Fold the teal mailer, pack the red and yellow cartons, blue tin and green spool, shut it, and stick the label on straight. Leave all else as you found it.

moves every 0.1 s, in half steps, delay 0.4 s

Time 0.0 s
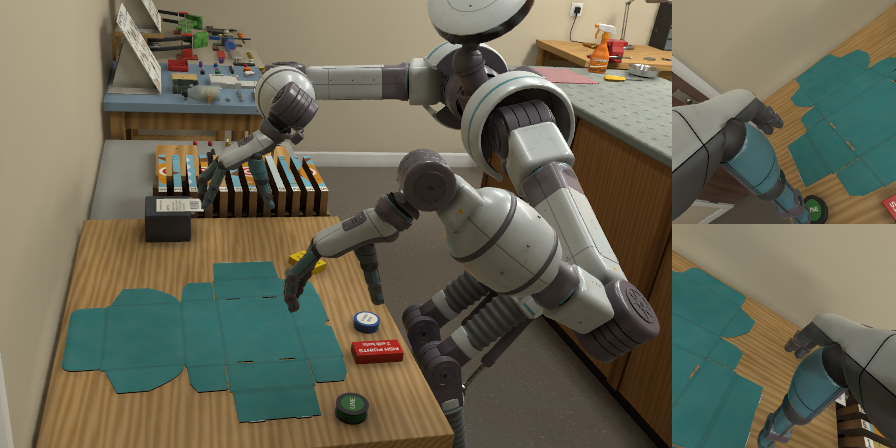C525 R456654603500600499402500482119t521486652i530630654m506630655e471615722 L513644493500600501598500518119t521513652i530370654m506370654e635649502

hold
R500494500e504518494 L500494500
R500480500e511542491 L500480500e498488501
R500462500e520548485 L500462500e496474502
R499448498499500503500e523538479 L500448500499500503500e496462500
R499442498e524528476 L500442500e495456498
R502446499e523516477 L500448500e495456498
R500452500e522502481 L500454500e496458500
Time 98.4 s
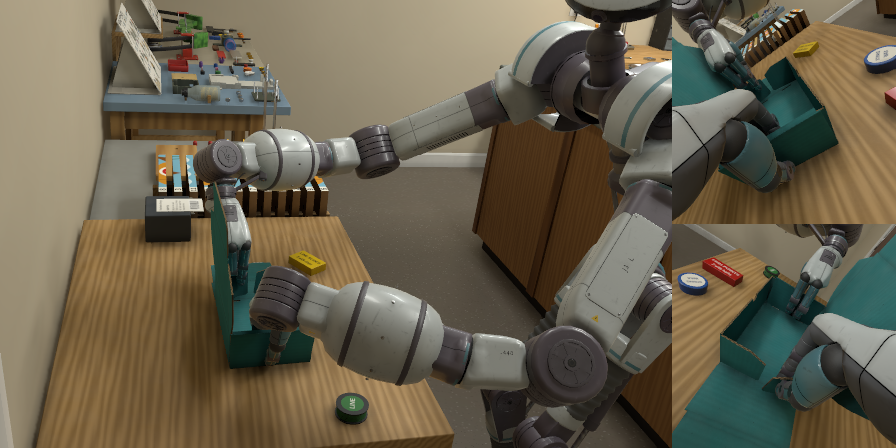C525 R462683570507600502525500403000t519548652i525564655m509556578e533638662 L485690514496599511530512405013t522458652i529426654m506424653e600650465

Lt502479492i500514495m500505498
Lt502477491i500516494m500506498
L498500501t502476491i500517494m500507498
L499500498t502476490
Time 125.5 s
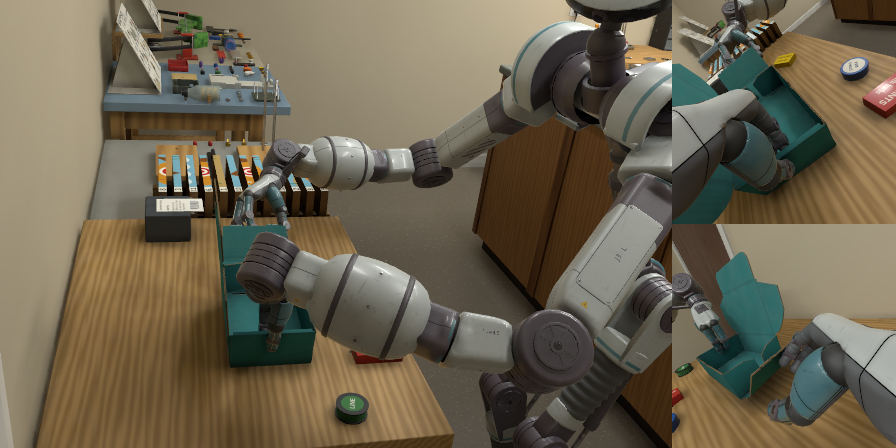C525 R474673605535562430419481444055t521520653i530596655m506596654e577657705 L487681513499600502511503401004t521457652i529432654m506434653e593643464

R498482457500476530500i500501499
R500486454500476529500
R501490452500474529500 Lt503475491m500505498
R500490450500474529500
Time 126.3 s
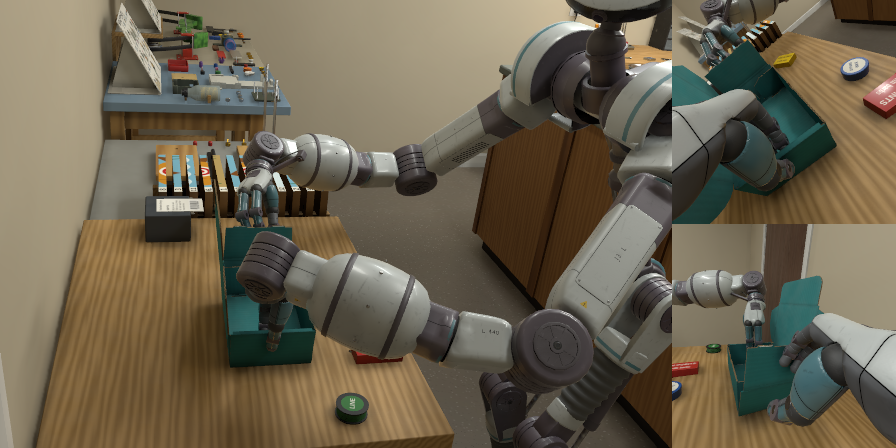C525 R474665589528576442459455421055t521520653i530595654m506596654e564658690 L486681514499600502511503401004t521457652i529432654m506434653e593643465

R498526457500476530500
R499536459501476528500i500503500
R497546464501478526500
R496550471501480522500
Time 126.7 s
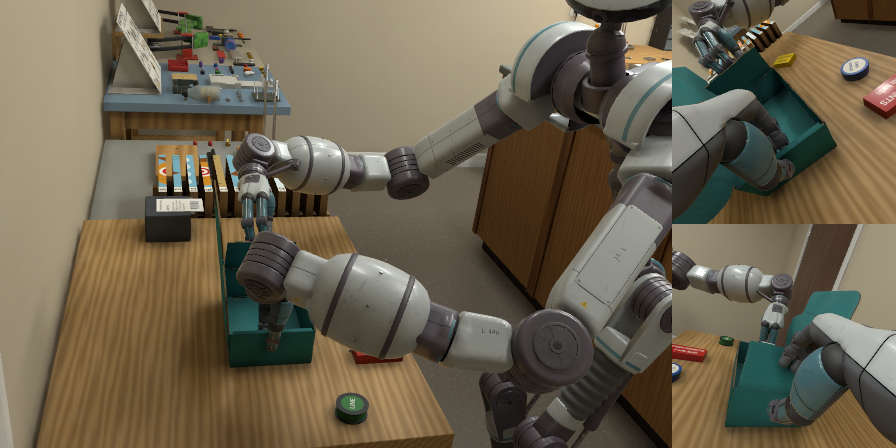C525 R474666577520582447488449415055t521520653i530595654m506596654e558657681 L486681514499600502511503401004t521457652i529432654m505434653e593643465

R497536484501488513500i500500501
R498516495i500499500m499502501
hold
hold
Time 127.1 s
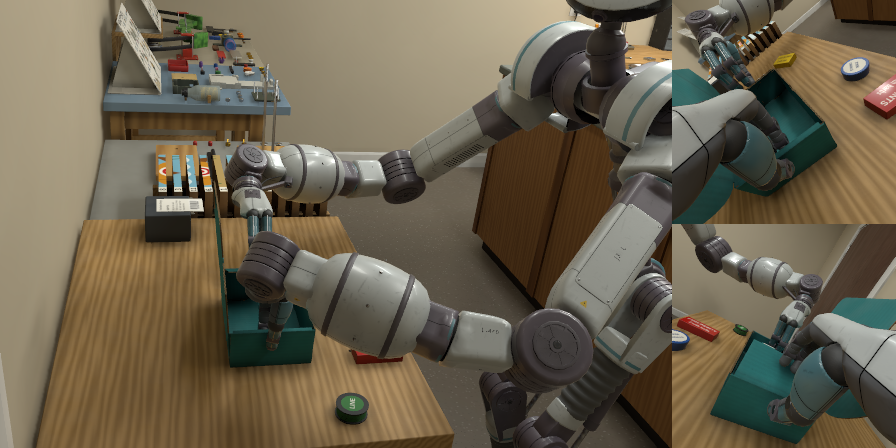C525 R473673569512586450513449415055t521520653i530597654m506594654e554657673 L486681514499600502511503401004t521456652i529432654m505434653e593643465

R501508493507500501500t500502500i500498500m500499500
R501514487514500502500t500505500i500495500m500495500
R501518487521500504500t500505500
R499522494527500506500t500505500i500495500m500501500
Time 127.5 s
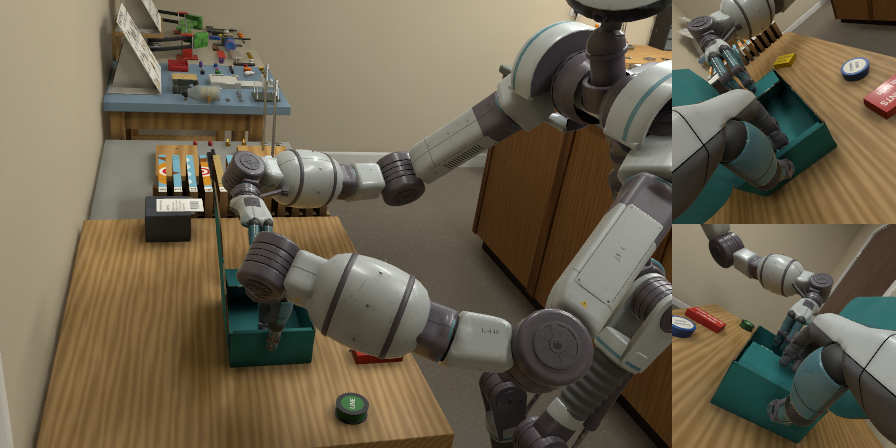C525 R473676568511586451518449416055t521520653i530596655m505596655e553658670 L486681514499600502511503401004t521456652i529432654m505434653e593643465

R498524496529500507500t500499500i500495500
R498526496532500508500i500499500
R497526499534500507500t500505499i500497500m500496500
R498526501534500507500
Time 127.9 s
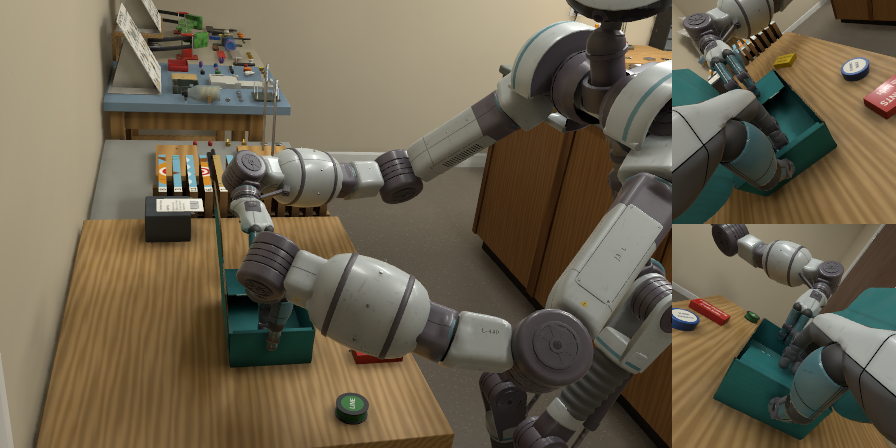C525 R473679567508591460519460411047t521524653i530591654m506592654e551656670 L486681514499600503511503401004t521456652i529431654m505433653e593643465

R499524503529500507500
R499520503522500506500t500504499i500497499m500497499
R497516503515500504500t500503500i500496500
R497510503510500502500i500497500
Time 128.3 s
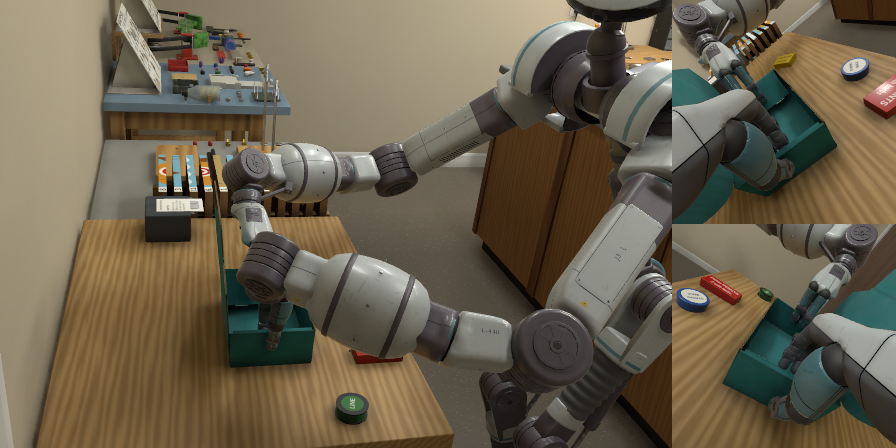C525 R473684567504598482521482404044t521526653i530589655m505593654e547652670 L486681514499600503511503401004t521456652i529431654m505433653e593643465

R497510503509500500500t500502500i500497500m500499500
R497510503507500501500t500503499i500496499m500498500
R497510503507500501500t500504499i500495499m500497500
R498508505505500502500t500504499
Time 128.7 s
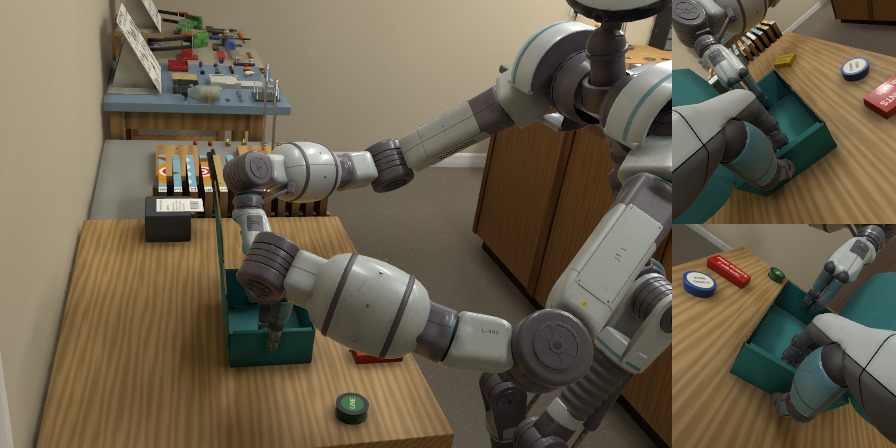C525 R473688568500600497521497402036t521531652i530587655m506589654e544649669 L486681514499600503511503401004t521456652i529431654m505433653e593643465

R498506505500500500500t500504500i500495499m500498500
R497506508495500498500i500494499m500498500
R497506508492500497500t500503500m500497500
R497506508490500498500t500503499i500493498
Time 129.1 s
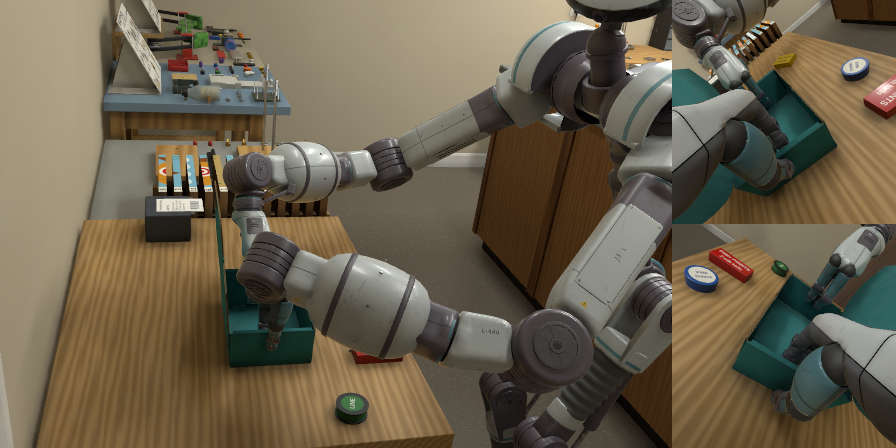C525 R473689569499600501521501402032t522534652i530586654m506588654e543648669 L486681514499600503511503401004t521456652i529431655m505433654e593643465

R496504506490500498500t501505499i500490498m500495499
R496504506490500498500t501506499
R496502506490500498500i500490498m501495499
R497502508490500498500t500506499i500489498m501494499
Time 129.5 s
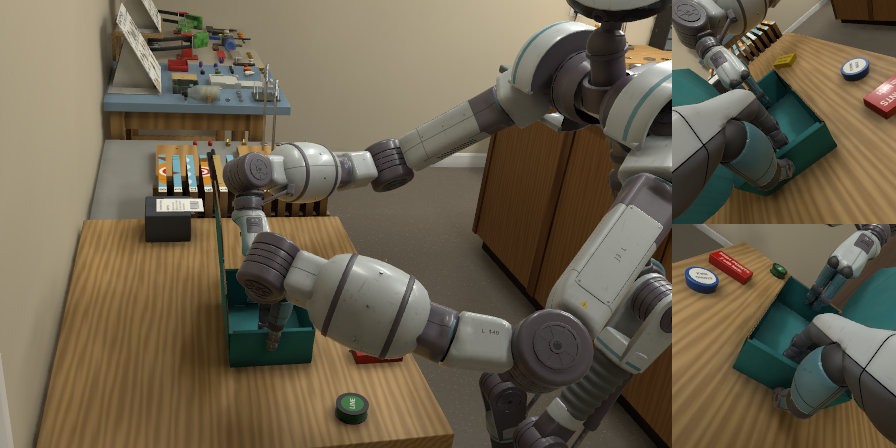C525 R473689570500600497521497402027t522539652i530586654m505587654e544649669 L486681514499600503511503401004t521456652i529431655m505433654e593643465

Rt500506498i499487497
R498502505497500499500t500507498m500493498
R497502503t500507498i499486497
Rt501508498i500486497m500493498
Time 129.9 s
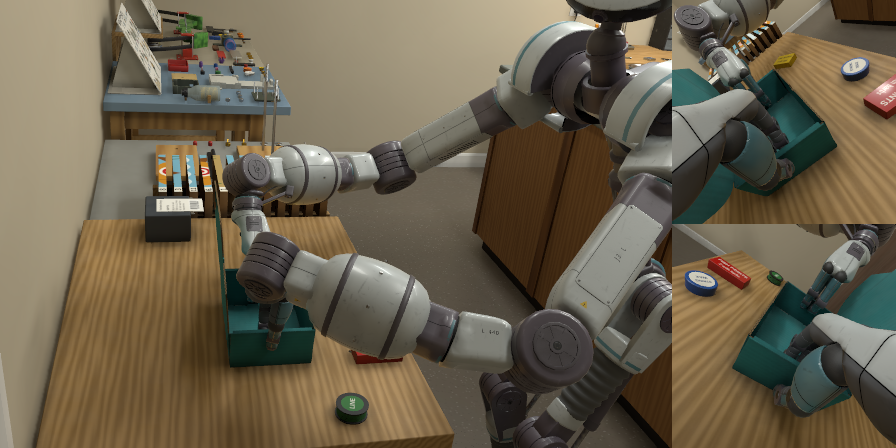C525 R473689570502599490521490403022t522542651i530585654m506586654e546651671 L486681514499600503511503401004t521456652i529431655m505433654e593643465

Rt501509497i500485496
Rt501510497m500493498
Rt501511496i500484495m500492497
Rt501512496
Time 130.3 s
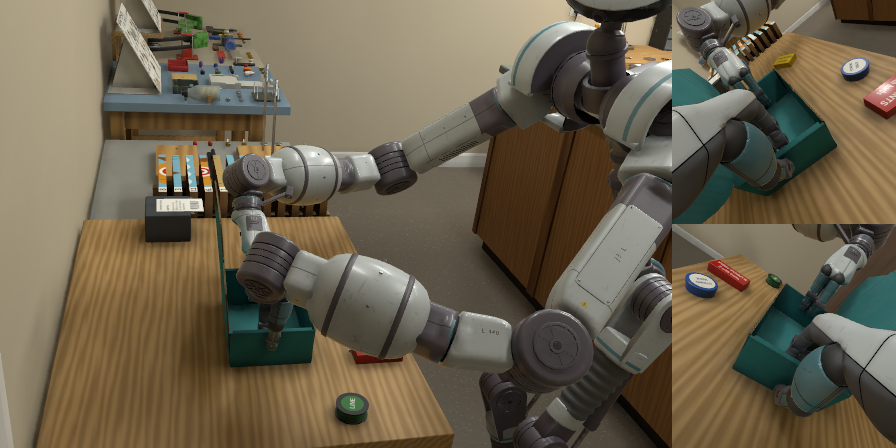C525 R473689570502599488521488403021t522543651i529584655m506585655e547651671 L486681514499600503511503401004t521456652i529431655m505433654e593643465

hold
Rt501515495i499483495m501491497
Rt501515495
Rt502516495i500484496
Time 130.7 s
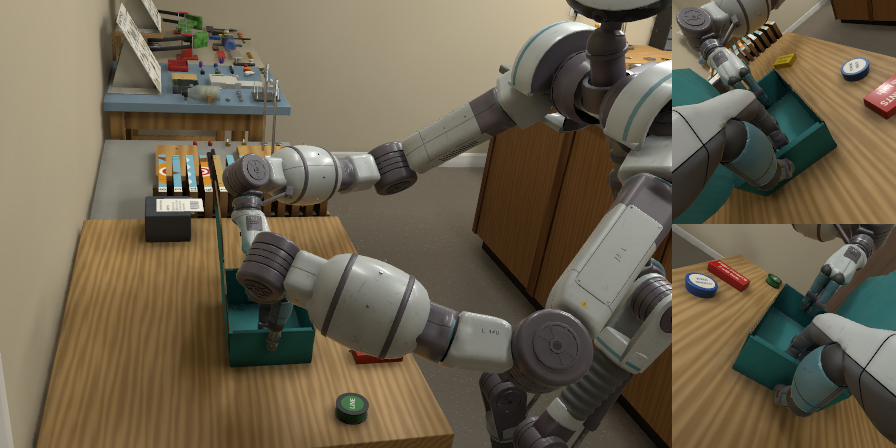C525 R473689570502599488521488403020t522543651i530583654m506584654e547651671 L486681514499600503511503401004t521456652i529431655m505433654e593643465

Rt502517494i500484495m500494498
Rt502518493i500484495m500494498
Rt502519493i499484495m500493499
Rt502519493i499485495m500494499
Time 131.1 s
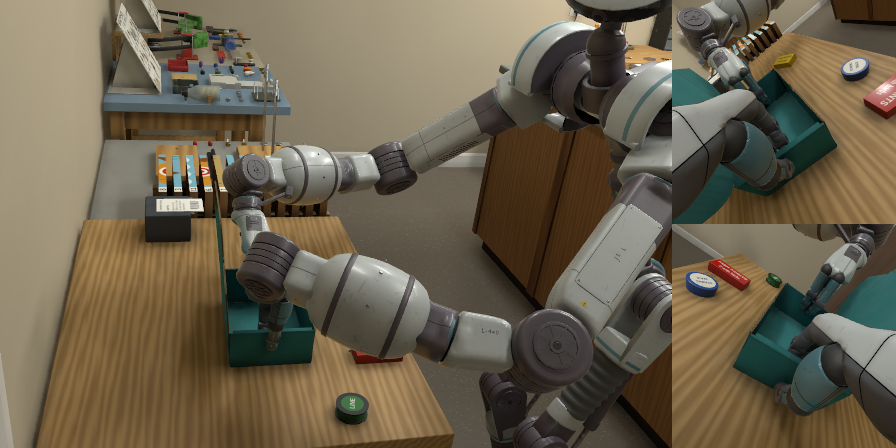C525 R473690570502599488521488403012t522546650i529578653m506579653e547651671 L486681514499600503511503401004t521456652i529431655m505433654e593643465

Rt502518493
Rt502520492i500485495m500495498
hold
Rt503520492m500495499
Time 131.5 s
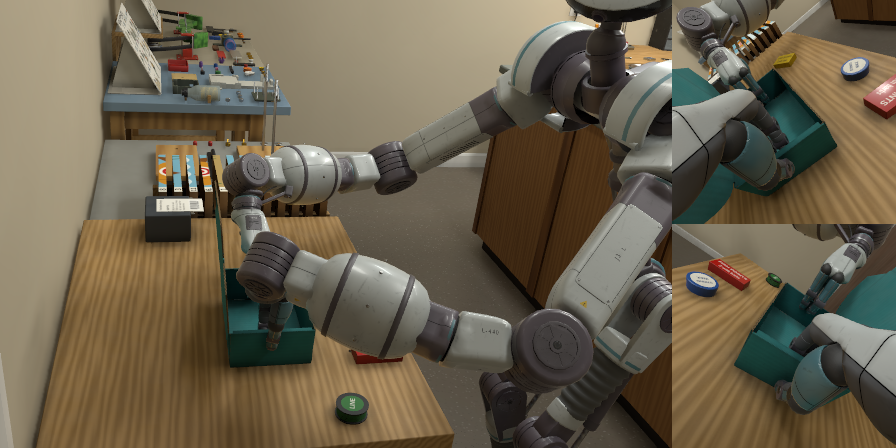C525 R472689571502599488521488403004t522549650i529573653m506574652e547651671 L486681514499600503511503401004t521456652i529431655m505433654e593643465

Rt503521492i500484495m500494499
hold
R501502497
hold
Rt503523491i499484494
R499502498
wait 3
Rt502519492i500485494m500495498
Rt501512496i500490496m500498499
Rt501508497i500493497m500499499
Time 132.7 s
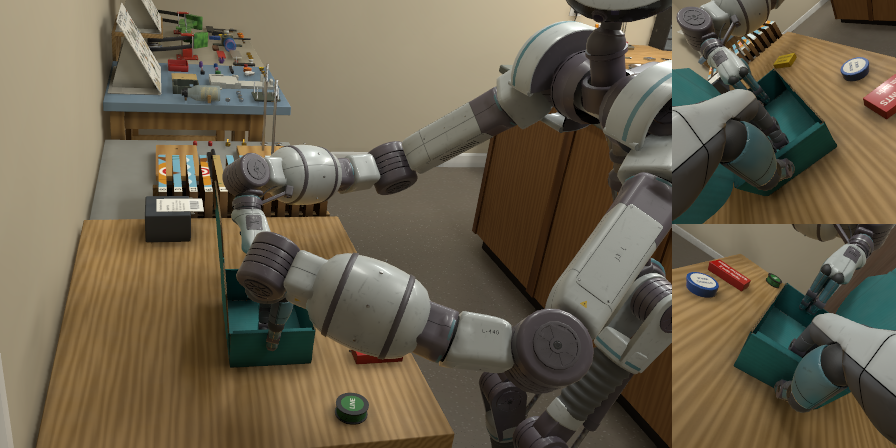C525 R473689571502599488521488403003t522549651i530572654m506573654e547651671 L486681514499600503511503401004t521456652i529431655m505433654e593643465

Rt500505498i499495498m500501500
Rt500503499i500496499
Rt500502499i500497499
Rt500501500m500501501
Rt500501500i500498499m500499500
hold
Ri500498500
hold
